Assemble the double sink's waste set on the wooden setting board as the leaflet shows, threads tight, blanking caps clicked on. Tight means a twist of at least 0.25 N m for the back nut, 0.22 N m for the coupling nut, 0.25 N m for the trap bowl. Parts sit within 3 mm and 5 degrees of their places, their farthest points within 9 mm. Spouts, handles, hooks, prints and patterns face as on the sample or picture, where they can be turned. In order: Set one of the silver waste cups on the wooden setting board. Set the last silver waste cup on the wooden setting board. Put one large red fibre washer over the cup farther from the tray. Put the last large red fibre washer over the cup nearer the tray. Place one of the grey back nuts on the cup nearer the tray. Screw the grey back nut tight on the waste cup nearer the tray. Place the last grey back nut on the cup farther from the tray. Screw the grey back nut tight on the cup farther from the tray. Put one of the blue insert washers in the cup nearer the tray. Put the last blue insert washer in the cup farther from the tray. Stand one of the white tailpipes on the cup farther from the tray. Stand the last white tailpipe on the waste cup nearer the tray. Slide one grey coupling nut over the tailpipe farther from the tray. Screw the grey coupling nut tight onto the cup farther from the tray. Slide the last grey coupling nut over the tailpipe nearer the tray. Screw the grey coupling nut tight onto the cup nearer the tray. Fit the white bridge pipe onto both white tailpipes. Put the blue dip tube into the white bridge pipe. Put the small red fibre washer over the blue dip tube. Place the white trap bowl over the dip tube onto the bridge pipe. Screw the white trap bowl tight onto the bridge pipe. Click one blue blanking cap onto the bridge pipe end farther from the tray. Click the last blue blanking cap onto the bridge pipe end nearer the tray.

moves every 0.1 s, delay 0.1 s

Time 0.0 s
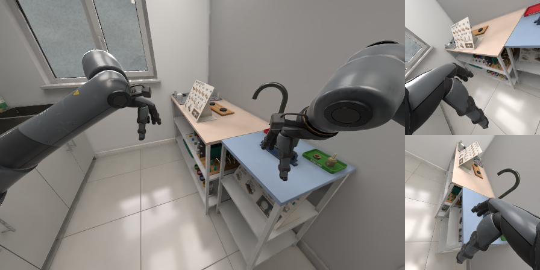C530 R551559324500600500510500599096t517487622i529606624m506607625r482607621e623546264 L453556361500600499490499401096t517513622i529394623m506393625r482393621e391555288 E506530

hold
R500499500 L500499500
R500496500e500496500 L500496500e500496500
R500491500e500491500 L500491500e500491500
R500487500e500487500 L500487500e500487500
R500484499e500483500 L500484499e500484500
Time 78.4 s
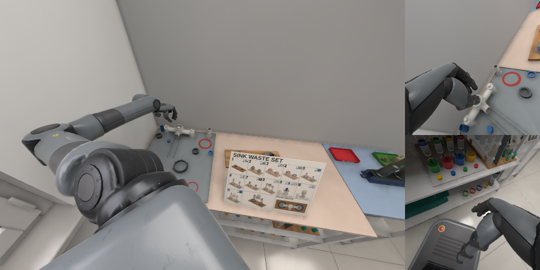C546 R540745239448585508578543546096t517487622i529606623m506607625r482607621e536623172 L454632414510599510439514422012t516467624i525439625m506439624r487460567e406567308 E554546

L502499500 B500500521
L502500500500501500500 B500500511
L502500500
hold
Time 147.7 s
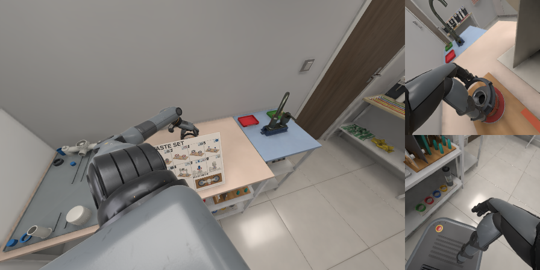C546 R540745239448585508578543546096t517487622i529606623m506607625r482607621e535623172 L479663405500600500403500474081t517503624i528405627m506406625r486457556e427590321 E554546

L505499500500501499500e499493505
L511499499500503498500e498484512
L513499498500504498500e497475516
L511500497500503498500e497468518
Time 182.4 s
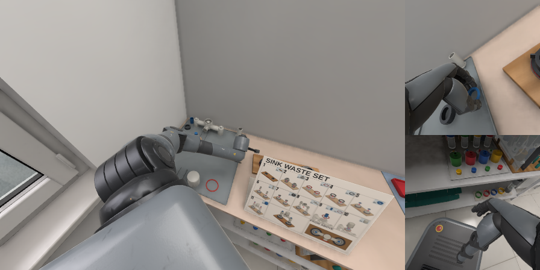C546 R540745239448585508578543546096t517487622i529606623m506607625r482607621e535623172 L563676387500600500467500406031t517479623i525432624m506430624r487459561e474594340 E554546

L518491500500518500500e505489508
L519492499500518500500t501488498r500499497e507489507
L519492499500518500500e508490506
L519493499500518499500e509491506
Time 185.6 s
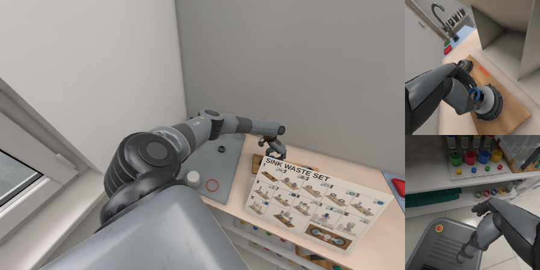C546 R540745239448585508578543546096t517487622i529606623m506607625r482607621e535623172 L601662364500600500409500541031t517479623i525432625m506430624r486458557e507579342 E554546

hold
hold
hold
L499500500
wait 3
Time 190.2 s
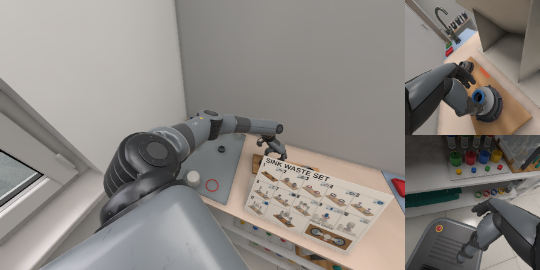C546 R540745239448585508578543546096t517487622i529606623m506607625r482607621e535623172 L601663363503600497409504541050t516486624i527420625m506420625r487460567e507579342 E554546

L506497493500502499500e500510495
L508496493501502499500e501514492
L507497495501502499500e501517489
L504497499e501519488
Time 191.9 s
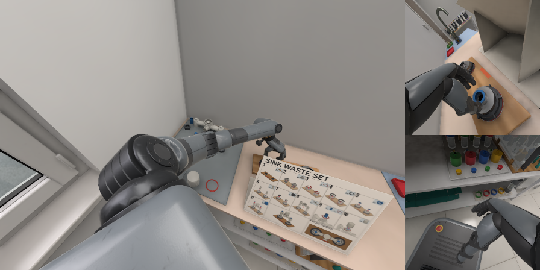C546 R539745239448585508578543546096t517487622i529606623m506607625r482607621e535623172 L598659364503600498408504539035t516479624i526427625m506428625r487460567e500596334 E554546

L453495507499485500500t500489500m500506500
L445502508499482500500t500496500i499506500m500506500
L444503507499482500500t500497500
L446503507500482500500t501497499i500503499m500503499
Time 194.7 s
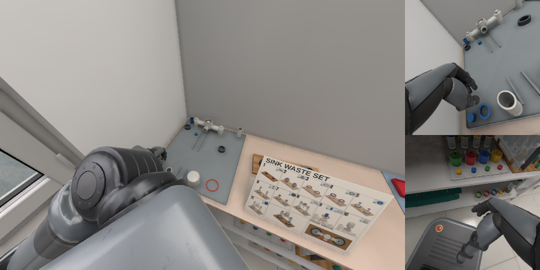C546 R540745239448585508578543546096t517487622i529606623m506607625r482607621e535623172 L440669360501600500486500401014t517468623i525438624m506438624r487460566e418595253 E554546

L495521500
L500515500
L501508500500500500500
hold
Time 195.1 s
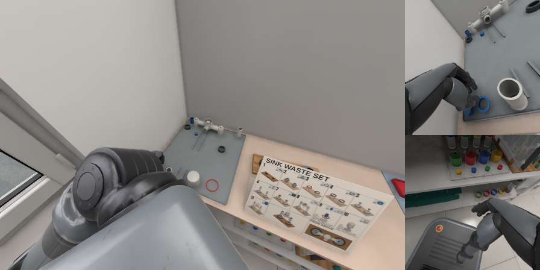C546 R540745239448585508578543546096t517487622i529606623m506607625r482607621e535623172 L438676360500600500488500401014t517468623i525438624m506438624r487460566e421598253 E554546

L501501500
hold
L500500500
hold
hold
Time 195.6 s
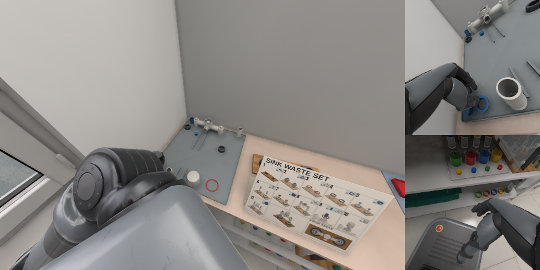C546 R540745239448585508578543546096t517487622i529606623m506607625r482607621e535623172 L438676360500600500488500401014t517468623i525438624m506438624r487460566e421598253 E554546

L501507498
L502513497
L501514497
L500512499
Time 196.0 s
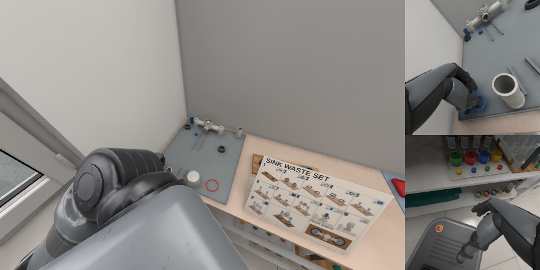C546 R540745239448585508578543546096t517487622i529606623m506607625r482607621e535623172 L439680359500600500488500401014t517468623i525438624m506438624r487460566e423600253 E554546

L500508500
L500504500
L500501500
hold
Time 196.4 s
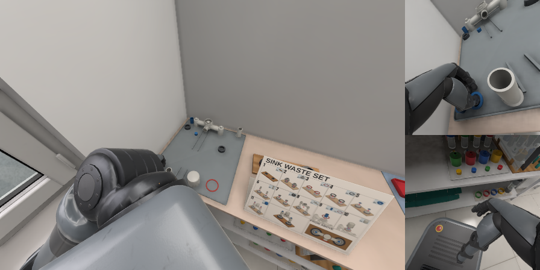C546 R540745239448585508578543546096t517487622i529606623m506607625r482607621e535623172 L439683359500600500488500401014t517468623i525438624m506438624r487460566e423601254 E554546

hold
Lt500496500i500504500m500505500
hold
Li500504500m500505500
Lt500496500i500505500m500505500
Lm500505500
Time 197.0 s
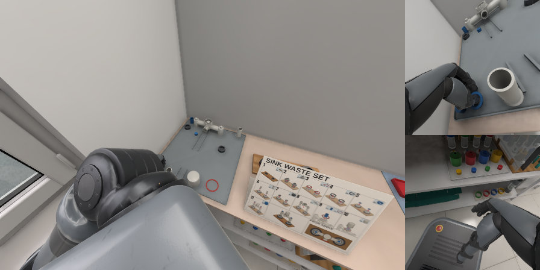C546 R540745239448585508578543546096t517487622i529606623m506607625r482607621e535623172 L439683359500600500488500401006t517465623i525442625m506443625r487460566e423601254 E554546

Lt500496500i500505500m500505500
Lt500500499i500502500m500501500
Lt501494498i500503499m500502498r500500499
Lt501488496i500505498m500504497r500500497
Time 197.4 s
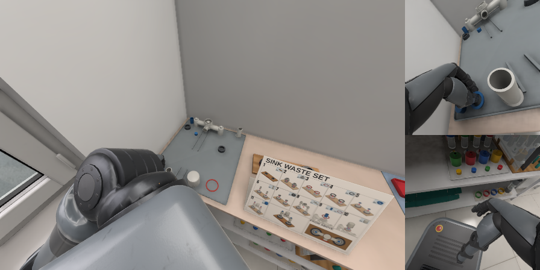C546 R540745239448585508578543546096t517487622i529606623m506607625r482607621e535623172 L439683359500600500488500401002t517464623i524445625m506446625r487460566e423601254 E554546

Lt502484495i499507497m500506497
L502496502m500506497r500500497
L505489507500502500500i499508497m500507497r500500497
L510485516500506500500r500500497
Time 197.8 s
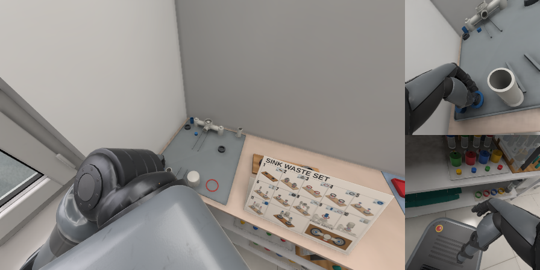C546 R540745239448585508578543546096t517487622i529606623m506607625r482607621e535623172 L439682360500600500488500401000t517461623i524445625m506447624r487460563e422601255 E554546

L516485526500509500500r500500497
L520487532500511500500t501487495r500500497
L521488532500511500500
L518489528500510500500r500499498
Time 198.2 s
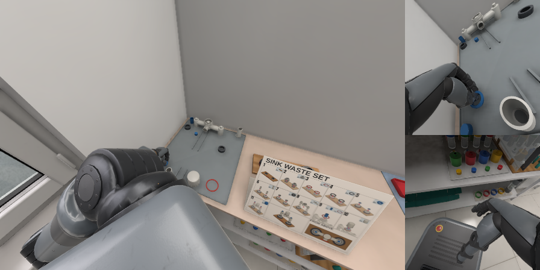C546 R540745239448585508578543546096t517487622i529606623m506607625r482607621e535623172 L446675371500600500474500403000t517461623i524445625m506447624r487460559e416599269 E554546

L515491523500508500500
L511493517500506500500
L508495511500504500500r500499499
L504497506
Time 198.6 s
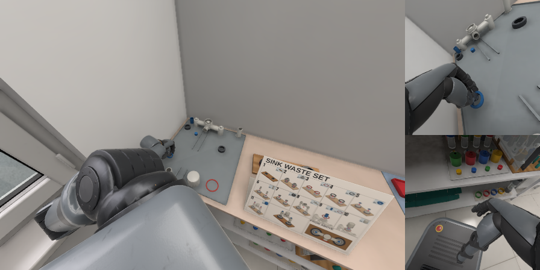C546 R540745239448585508578543546096t517487622i529606623m506607625r482607621e535623172 L452672380499600500464500407000t517461623i524445625m506447624r487459558e414597279 E554546

L502499502500501499500
hold
hold
hold
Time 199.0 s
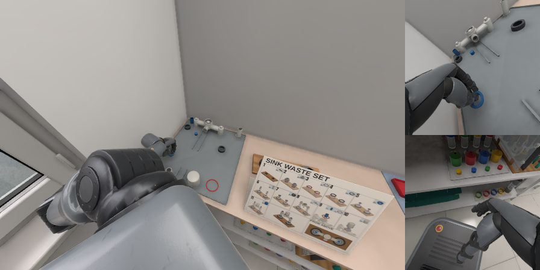C546 R540745239448585508578543546096t517487622i529606623m506607625r482607621e535623172 L453672381500600500462500407000t517461623i524445625m506447624r487458557e414597280 E554546

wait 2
B500500494
B500500483
L500499500 B500500468
L501499501 B500500456
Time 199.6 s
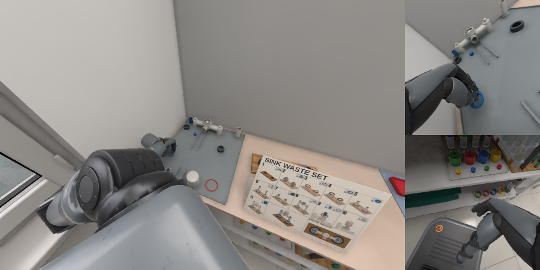C546 R540745239448585508578543546096t517487622i529606623m506607625r482607621e535623172 L453672381501600500462500407000t517461623i524445625m506447624r487458557e415596281 E554546

L502500501 B500500446
L502500500500500501500 B500500438
R500500499 B500500431
B500500426
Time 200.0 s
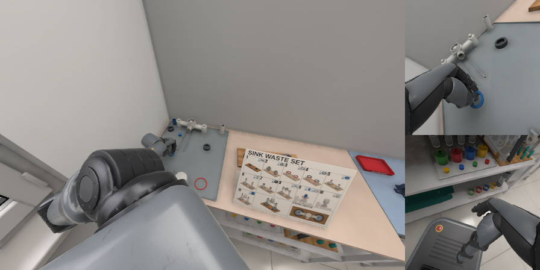C546 R540745239448585508578543546096t517487622i529606623m506607625r482607621e534623171 L453672382500600500462500407000t517461623i524445625m506447624r487458557e416597282 E554546

L501500500 B500500424
B500500422
B500500423
B500500427
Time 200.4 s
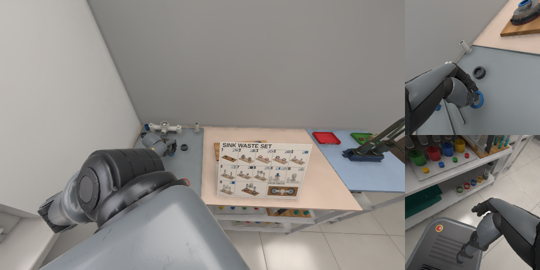C546 R540745239448585508578543546096t517487622i529606623m506607625r482607621e534623171 L453672382500600500462500407000t517461623i524445625m506447624r487458557e416597282 E554546

B500500432
B500500440
L499500500 B500500450
B500500461
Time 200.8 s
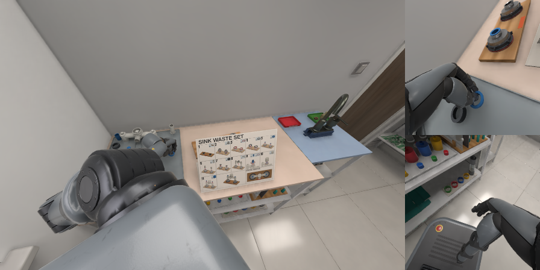C546 R540745239448585508578543546096t517487622i529606623m506607625r482607621e534623171 L453672382500600500462499407000t517461623i524445625m506447624r487458557e415597281 E554546

L498500500 B500500473
B500500485
R500500501 L498500499
hold
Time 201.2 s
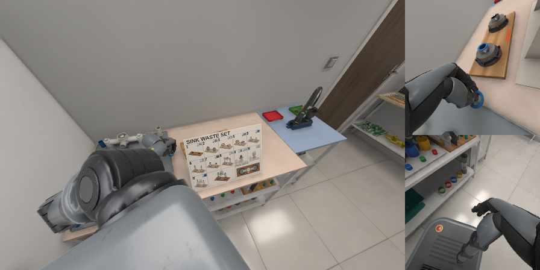C546 R540745239448585508578543546096t517487622i529606623m506607625r482607621e535623172 L453672382500600500462499407000t517461623i524445625m506447624r487458557e414597280 E554546

hold
hold
hold
L502488503500501500500
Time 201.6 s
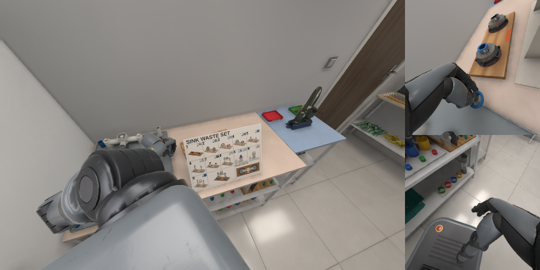C546 R540745239448585508578543546096t517487622i529606623m506607625r482607621e535623172 L452672382500600500462500407000t517461623i524445625m506447624r487458557e414597280 E554546

L506476508500503500500i499509496m500506497r500499499
L514473520500506500500
L522476532500508500500
L527478539500510500500
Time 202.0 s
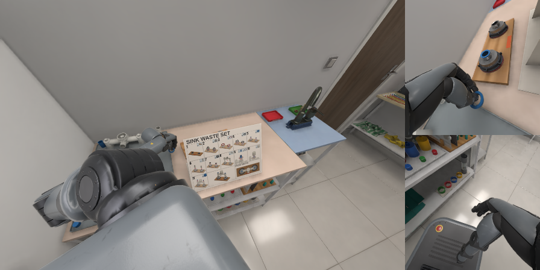C546 R540745240448585509578543546096t517487622i529606623m506607625r482607621e535623173 L457663388500600500457500410000t516461623i524446624m506447624r486457556e412593290 E554546

L529479541500511500500
L530479541500511500500
L530479538500510500500
L531477536500510500500
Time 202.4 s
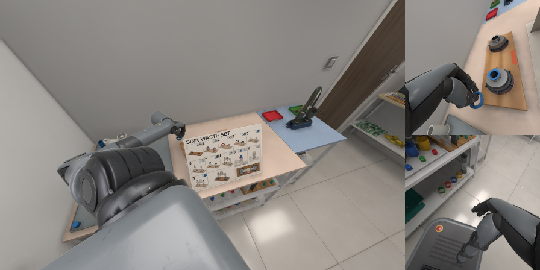C546 R540745239448585508578543546096t517487622i529606623m506607625r482607621e535623172 L469654405500600499443499418000t516461623i524446624m506447624r486457556e417588310 E554546

L533477533500510500500
L537477530501510500500
L541477525501510500500
L544477519500510500500
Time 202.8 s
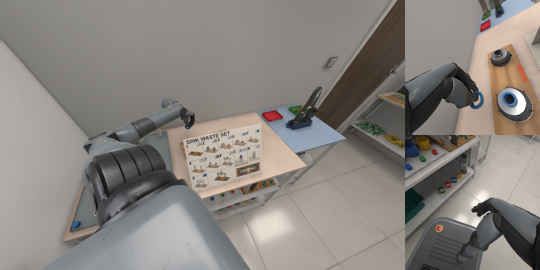C546 R540745239448585508578543546096t517487622i529606623m506607625r482607621e535623172 L484644419500600500431499428000t516461623i524446624m506447624r486457556e428585326 E554546

L546477514500511500500
L547477508500511500500
L548478504501510500500
L548480500501510499500
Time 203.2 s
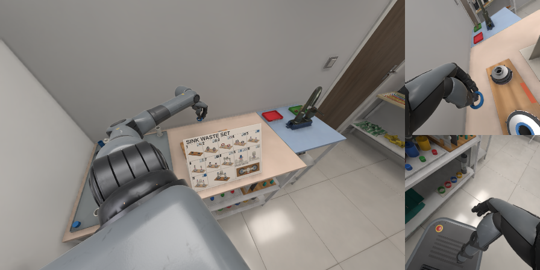C546 R540745239448585508578543546096t517487622i529606623m506607625r482607621e535623172 L504634425499600499420499439000t516461623i524446624m506447624r486457556e440582337 E554546

L549482498500510499500
L551488496500510500500
L551496496500510500500
L544513497500510500500
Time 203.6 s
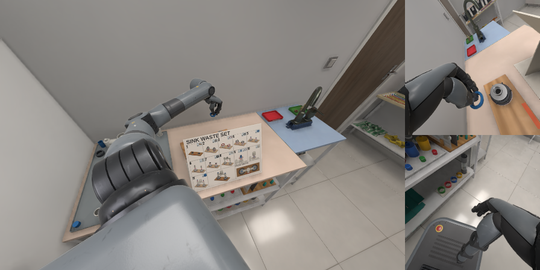C546 R540745239448585508578543546096t517487622i529606623m506607625r482607621e535623172 L526628424500600500412499452000t516461623i524446624m506447624r486457556e454582344 E554546

L536530497500510499500t503486495
L521544498500507499500
L509549500
L501548500
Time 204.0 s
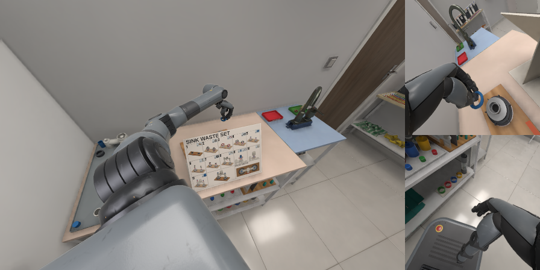C546 R540745239448585508578543546096t517487622i529606623m506607625r482607621e535623172 L539642423500600499407499463000t517461623i524446624m506447624r486457556e467587344 E554546

L499542500501500500500
L500534499
L501524500
L500514500
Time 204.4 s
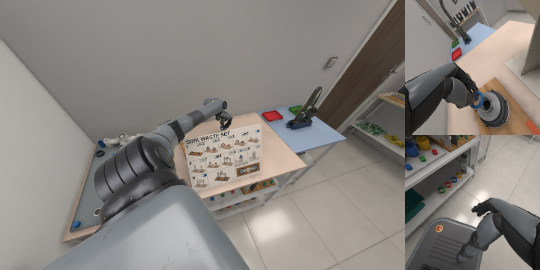C546 R540745239448585508578543546096t517487622i529606623m506607625r482607621e535623172 L539659423500600500407500464000t517462623i524446624m506447624r486457556e473591342 E554546

L499507500
hold
L500501500
hold
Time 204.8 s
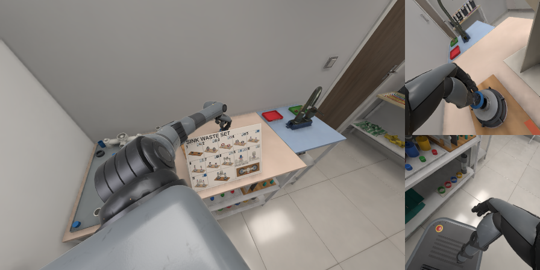C546 R540745239448585508578543546096t517487622i529606623m506607625r482607621e535623172 L539662423500600500407500463000t517462623i524446624m506447624r486457556e474592342 E554546

L501501500
hold
hold
hold
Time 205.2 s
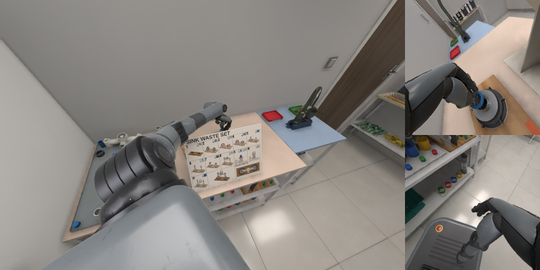C546 R540745239448585508578543546096t517487622i529606623m506607625r482607621e535623172 L539663423500600500407500463000t517462623i524446624m506447624r486457556e474592342 E554546

hold
hold
L500500499
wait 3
L501499500
L502499500e498495503
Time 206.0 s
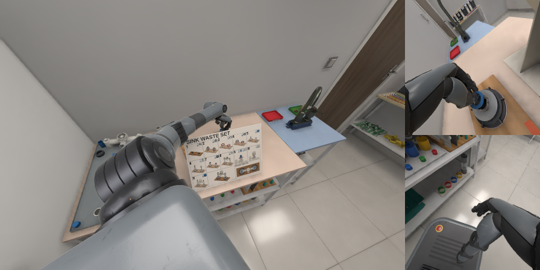C546 R540745239448585508578543546096t517487622i529606623m506607625r482607621e535623172 L539663423500600500407500463000t517462623i524446624m506447624r486457556e474592342 E554546

L502499499e495490506
Le493488507
L499500500
L498500500e497495503
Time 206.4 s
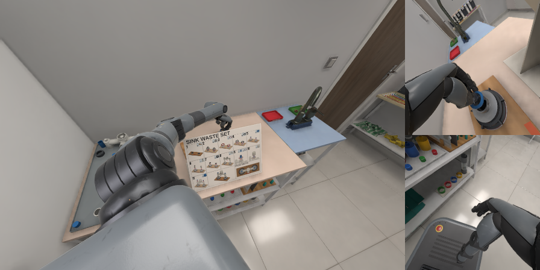C546 R540745239448585508578543546096t517487622i529606623m506607625r482607621e535623172 L539662423500600500407500463000t517462623i524446624m506447624r486457556e472588344 E554546

hold
hold
hold
L500500500
L499501501501500499500
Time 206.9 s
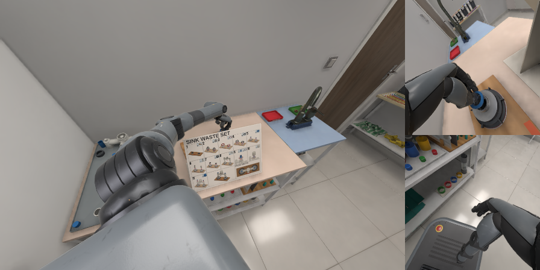C546 R540745239448585508578543546096t517487622i529606623m506607625r482607621e535623172 L539662423500600500407500463000t517462623i524446624m506447624r486457556e472587345 E554546

L498503501502500497500
L498505501502500497500
L498506501502500498500
L499505501
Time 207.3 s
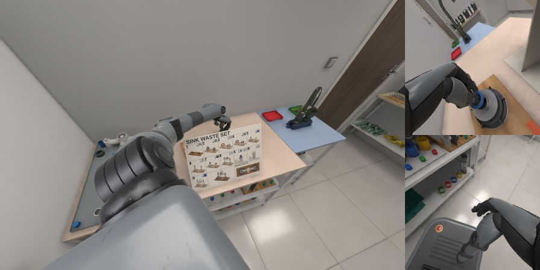C546 R540745239448585508578543546096t517487622i529606623m506607625r482607621e535623172 L539664424503600503407504463000t517462623i524446624m506447624r486457556e471588344 E554546

L499505500501500499500
L500505500
L500506500500500500500
L501504500
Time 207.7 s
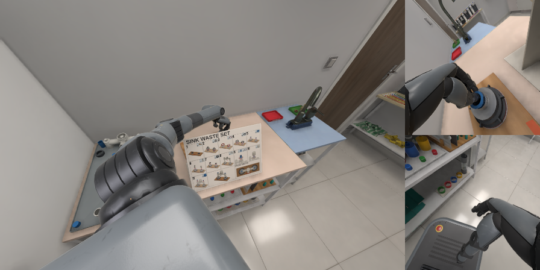C546 R540745239448585508578543546096t517487622i529606623m506607625r482607621e535623172 L538667424504600504407505463000t517462623i524446624m506447624r486457556e472589343 E554546

hold
L500500500t501486495
hold
hold
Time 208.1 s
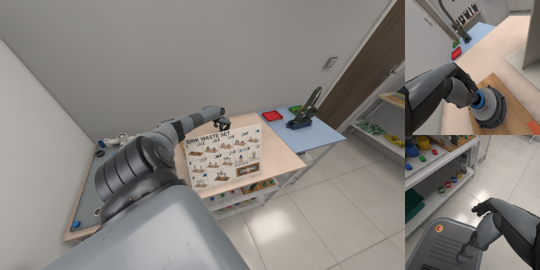C546 R540745239448585508578543546096t517487622i529606623m506607625r482607621e535623172 L539667424504600504407505463000t517462623i524446624m506448624r486457556e472589344 E554546

hold
hold
hold
Lt501488496i499507498m500505498
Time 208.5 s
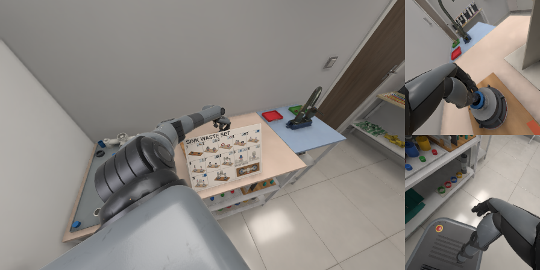C546 R540745239448585508578543546096t517487622i529606623m506607625r482607621e535623172 L538667424504600504407505463000t517462623i524446624m506447624r486457556e472589343 E554546

Lt500495499i500503499m500502499
L500500499t500501500i500500499m500499500
Lt500501500i500499500
Lt500502500i500498500m500498500
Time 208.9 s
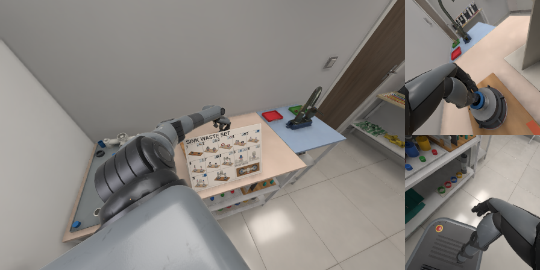C546 R540745239448585508578543546096t517487622i529606623m506607625r482607621e535623172 L539667424504600504407505463002t516463623i524444624m506446625r486457556e472589343 E554546

Lt500502500i500498500m500498500
Lt500503500i500497500m500497500
Lm500496500r500501502
Li500498500m500496500r500501505
